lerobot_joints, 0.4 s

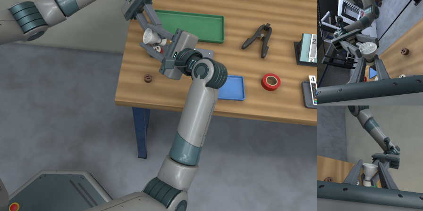R joints 39 13 -23 92 84 -75 85, 659 46 178, 8 94 -33, 70 18 69, 48. L joints 53 15 -29 56 -73 93 -140, 694 33 151, -23 -93 -27, -43 35 -84, 27. Torso joints 752. Camera 273 -370 845, 33 30 -89, 71 -70 3
{"right_j1.pos": 39.4, "right_j2.pos": 12.8, "right_j3.pos": -23.3, "right_j4.pos": 91.7, "right_j5.pos": 84.0, "right_j6.pos": -75.4, "right_j7.pos": 85.4, "right_grip.pos": 38, "left_j1.pos": 52.6, "left_j2.pos": 15.4, "left_j3.pos": -28.5, "left_j4.pos": 56.2, "left_j5.pos": -73.2, "left_j6.pos": 93.1, "left_j7.pos": -139.8, "left_grip.pos": 21, "t1.pos": 752.1}

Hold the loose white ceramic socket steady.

{"right_j1.pos": 25.8, "right_j2.pos": 9.0, "right_j3.pos": -16.5, "right_j4.pos": 98.7, "right_j5.pos": 82.8, "right_j6.pos": -59.0, "right_j7.pos": 73.5, "right_grip.pos": 31, "left_j1.pos": 52.5, "left_j2.pos": 15.4, "left_j3.pos": -28.4, "left_j4.pos": 56.2, "left_j5.pos": -72.9, "left_j6.pos": 93.2, "left_j7.pos": -139.8, "left_grip.pos": 14, "t1.pos": 752.1}
